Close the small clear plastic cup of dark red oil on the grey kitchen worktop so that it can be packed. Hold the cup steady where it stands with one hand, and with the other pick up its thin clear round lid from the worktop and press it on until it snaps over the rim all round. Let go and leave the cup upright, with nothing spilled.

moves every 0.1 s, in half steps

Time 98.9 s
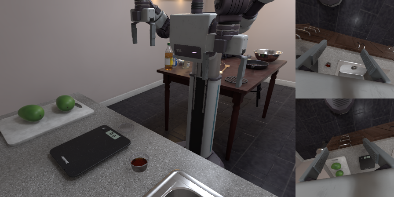C524 R495533479500600500570500429104e480460538 L558553400500600500570500429104e610470432

R500500504 L500498504
R500502504 L500502504
R500512504e501514496 L501510503e494514498
R500524504e501528496 L501524503e492528499
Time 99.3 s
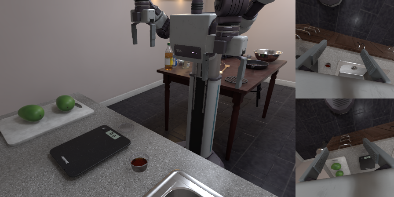C524 R495535479500600500570500429104e480461538 L558555400500600500570500429104e610471432

R500538504e501542496 L501536503e494540500
R499546502e500548496 L499546504e494546498
R499556502e494554493 L499556504e496552494
R500554504e496552494 L500554504e496552494
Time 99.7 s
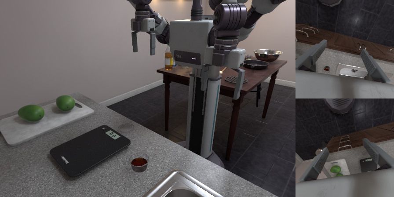C524 R495544479500600500571500429104e479470538 L558565400500600500571500429104e610480432

R500548504e498550495 L501546503e495548496
R500540504e503544497 L500538504e494544500
R500542504e501546496 L500538504e494544500
R501542503e501546496 L500542504e494546500
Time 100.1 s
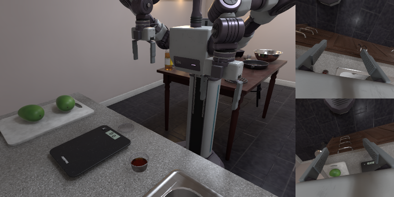C524 R495552479500600500570500429104e479479538 L558572400500600500570500429104e610489432

R501546503e500548496 L499544502e493548497
R501544503e501546496 L499544502e492546499
R500542504e501546496 L499540502e494544500
R500540504e501546496 L500540504e496544500
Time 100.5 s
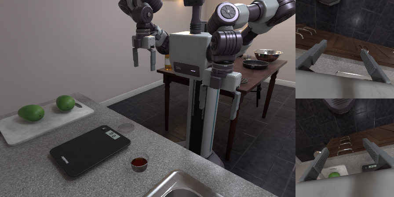C524 R495561479500600500570500429104e479488538 L558581400500600500570500429104e610497432

R500544504e500548496 L500544504e494548498
R499542502e501546496 L500542504e494546498
R499544502e501546496 L501542503e494546498
R501542503e501546496 L501540503e494546500
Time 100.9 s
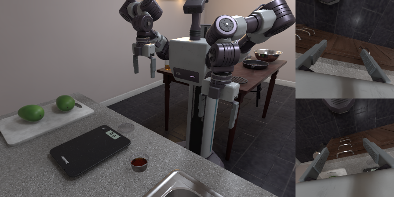C524 R495571479500600500570500429104e479496538 L558591400500600500570500429104e610506432

R500542504e503546497 L501540503e494546500
R500532504e509540499 L499530504e492540503
R500522504e507528498 L500520504e492530503
hold
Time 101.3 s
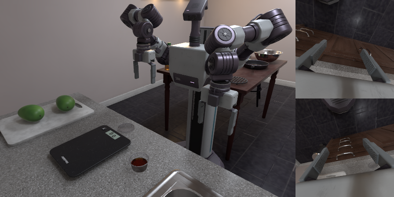C524 R495577479500600500570500429104e480504538 L558597400500600500570500429104e610514432

L501500503
hold
hold
R499500502
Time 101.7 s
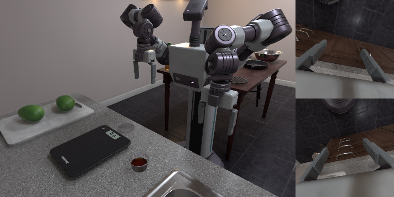C524 R495577479500600500570500429104e480504538 L558597400500600500570500429104e610514432

hold
R499500502497496501500 L499500502496502505500
R500500500493490502500e498496510 L496500500493506512500
R501500498488476502500e497488525 L492498499486512525500
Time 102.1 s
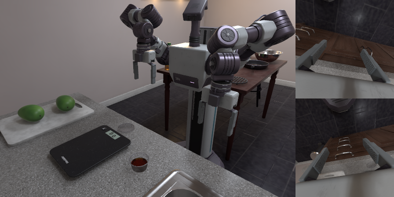C524 R495577479499600498574499432104e480504539 L558597400495600497569502427104e613515432

R501498496483462504495e492484536 L489496496477520536497
R500498496477448508500 L485494494468528550500
R500498494474438511492 L481490493461536556495
R499498491473434515500 L480484492456540558500
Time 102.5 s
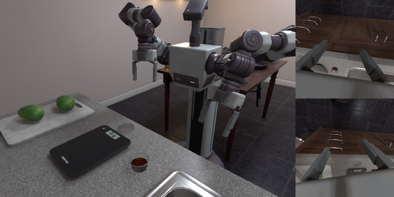C524 R495577477497598482593496464096e477502547 L555596398461590480551504414099e637526432

R497498490473434519500e476504544 L478480491453542555500
R497498490474434522500e481502544 L478478489450544551500
R498496493475434527495 L478476489447544548497
R498496493476436529500 L479472488442544548500
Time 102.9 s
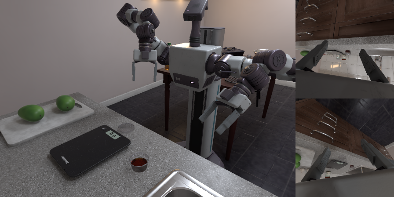C524 R495576475494593463599510508091e472502556 L551592396427562471525485404096e658556434

R498496493477436532497 L477470487438546549500e542674536
R499498491478438534500 L478468485434546547500
R499498491479440537497 L478466485433544545496
R501500492481442542500 L478466485433540540500
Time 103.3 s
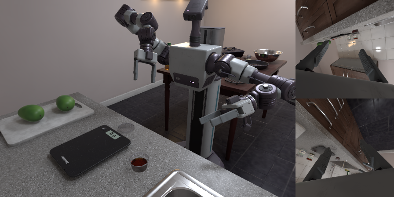C524 R494576473491584447583536544085e469504561 L546585392405524479507449414092e664585441

R500498489482442545500 L478466485433536540500
R501498487482442545500e494508509 L481470484437530535500
R501498486484446545495e491510507 L481474484443524531497
R501500487485448550500e492510499 L478474485447520526500
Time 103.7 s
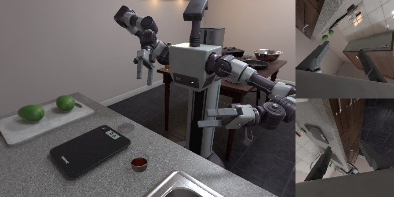C524 R495576470489575434546562564080e467505563 L542580389400496494507420440089e660591439

R502500484486448552497e489512489 L478476485447518526500
R503502482488450553500e489514485 L475478482446516524500
R504504480488452553497e488516482 L469482479444514521496
R504506478489452556500 L462482476443510520500
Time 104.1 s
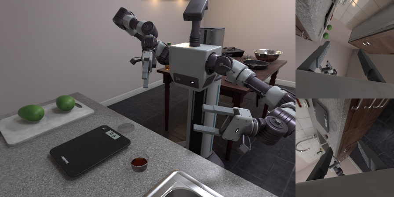C524 R495577466488566426503575566075e465507561 L537577385402482508515406468085e649594432

R503506475489456556500 L456484474442506516500
R505508472490456558500 L451488472440502511500
R506508468489458560500 L448490469438500504497
R505510465491460561500 L445498470439496496500
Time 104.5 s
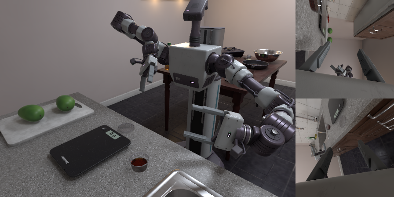C524 R496579459488554417450569552075e463512555 L526575378404480520522403511082e634592424

R506512464493462562497 L441500470438492488500
R507514460492462564500e489538457 L436508471438488482500
R509514454492462564500 L434512470439488476500
R511516451494464564500 L433520469436486466500
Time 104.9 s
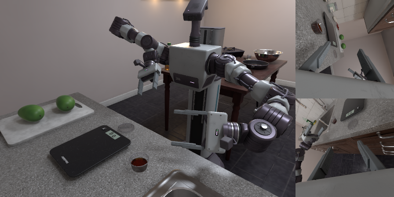C524 R498582450488545412415541532072e461518547 L514577372402500518509414551082e622580418

R510518446494466564500 L433522469434484459500
R511520451494470558500 L431528468434484450500
R507516460496476548500 L434532470434484444500
R505510470498484533500 L436532471435486436500
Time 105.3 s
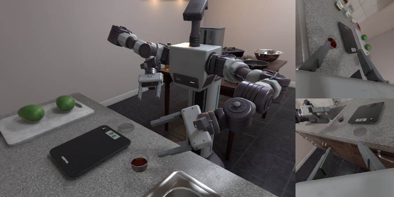C524 R499585440490539409401507514072e459529539 L500583365407537500479447582082e610563415

R505504483496490520500 L442534473436486432500
R505502493497494512500 L452528475444488435500
L462524481455488446500
L475516488470492460500
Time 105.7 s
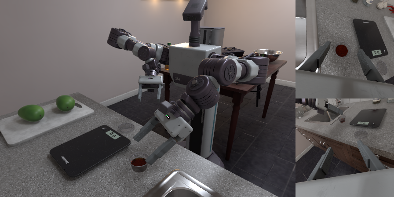C524 R499586438490537408401499511072e458531537 L492588359429566476460491591082e592547417

R504498501 L485512494481494473500
L492506499491496486500
L497504503496498494500
hold
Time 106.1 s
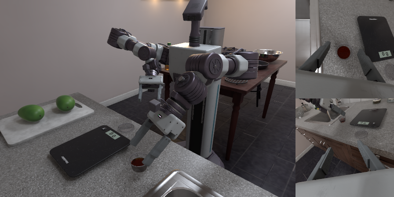C524 R500586438490537408401500511072e459531537 L490590358436571470458500591082e584544420

L500498504
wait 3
R502498505 L501496509
R502496507
hold
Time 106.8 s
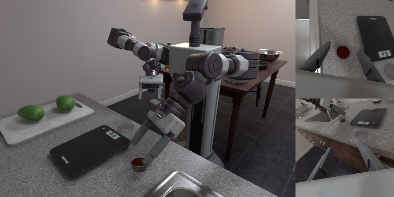C524 R500586438490537408401500511072e459531537 L490590359436571470458500591082e585544420

hold
hold
L497506503500500500496
L492516503500500500493
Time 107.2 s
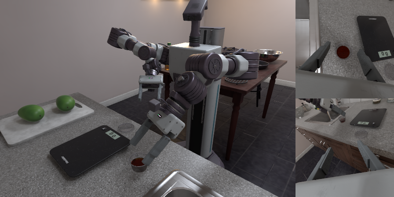C524 R500586438490537408401500511072e459531537 L490590359436571470458500591080e584544420

L490526503
L490528503
L495524502
L497514503
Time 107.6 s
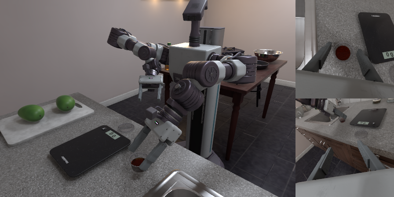C524 R500586438490537408401500511072e459531537 L488596359436571470458500591075e583547419

hold
hold
R501498503
L501498503500500500495
hold
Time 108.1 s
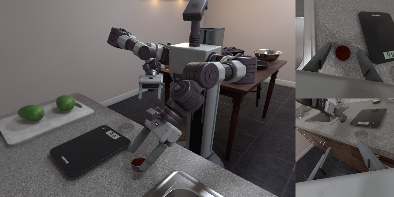C524 R500586438490537408401500511072e459531537 L488596359436571470458500591074e583547419

hold
hold
L502498505500500500491
hold
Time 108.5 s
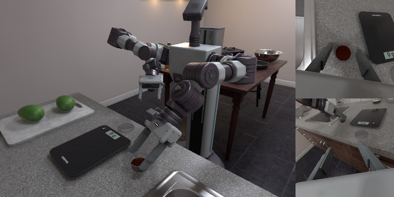C524 R500586438490537408401500511072e459531537 L488596359436571471458500591065e583548419

hold
hold
L500498504
L499498508500500500497
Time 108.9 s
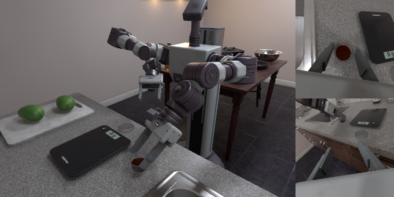C524 R500586438490537408401500511072e459531537 L488596359436571471458500591062e583548419

L499498513500500500496
L502496516500500500509
L502496518
L502498518
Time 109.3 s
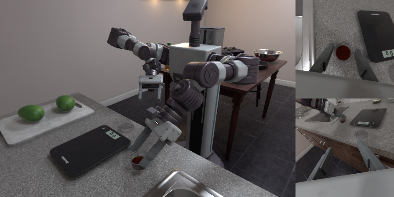C524 R500586438490537408401500511072e459531537 L488596361436571471458500591061e585547419

L502498518
L502498516
hold
L500498506
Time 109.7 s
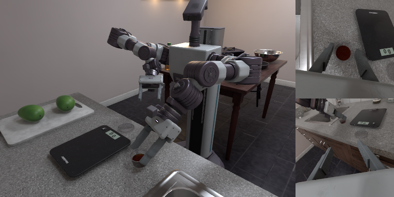C524 R500586438490537408401500511072e459531537 L488596363436571471458500591061e587548418

hold
hold
hold
hold
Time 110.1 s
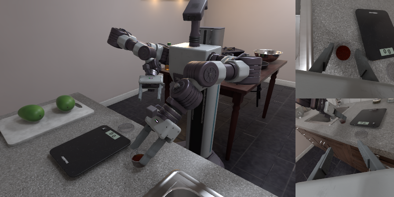C524 R500586438490537408401500511072e459531537 L488596363436571471458500591061e587548418

hold
L500498504498500499519
L500496504
hold
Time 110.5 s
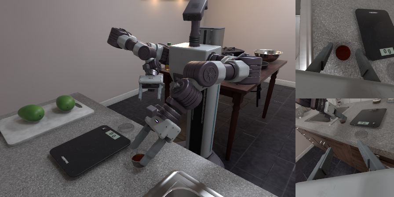C524 R500586438490537408401500511072e459531537 L488596363436571470458500591067e587547418

hold
hold
hold
L501492503
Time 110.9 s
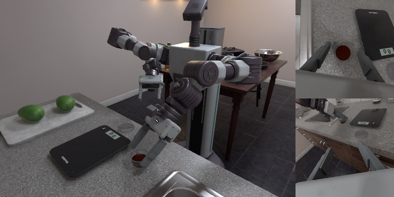C524 R500586438490537408401500511072e459531537 L488596363436571470458500591080e587547418

L501482503
L500472504
L500468506
L495464524
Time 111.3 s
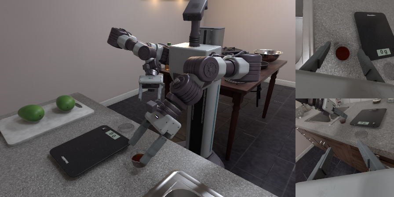C524 R500586438490537408401500511072e459531537 L488592363436571470458500591080e586545419

L490462552500502500500
L484470584500506500500
L479482602500514500500
L477496613501518498500
